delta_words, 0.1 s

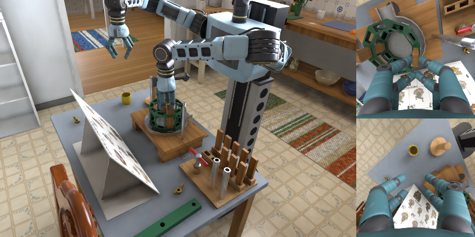R -239 443 1084, 0 100 0, 100 0 -4, 36, tips 19 -26 131, 19 26 131, -19 26 131, -19 -26 131. L -30 535 818, 0 100 3, 28 2 -96, 6, tips 19 11 130, 19 -11 130, -19 -5 129, -19 6 129. Base. Camera 734, 2 59 81, 100 -4 0

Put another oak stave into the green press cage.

R right 0 open 1i500501500m500500500r500500500 L down 11 tipaway 0 close 6t500487494i500522489m500517490r500483491 B500500500
